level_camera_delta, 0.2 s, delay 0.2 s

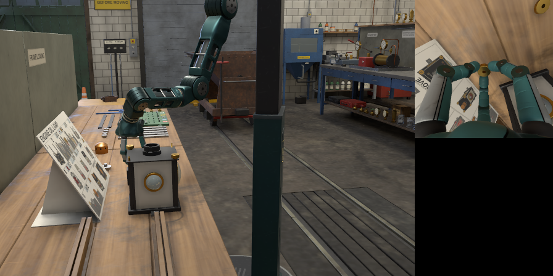R -284 427 1457, 0 100 0, 66 0 -75, 19, tips 0 -17 152, 15 9 152, -16 9 152. Base. Camera 517, 0 23 97, 100 1 0

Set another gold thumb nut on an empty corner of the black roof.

R500500500500500500485t500510495i486492492m513493493 B500500495
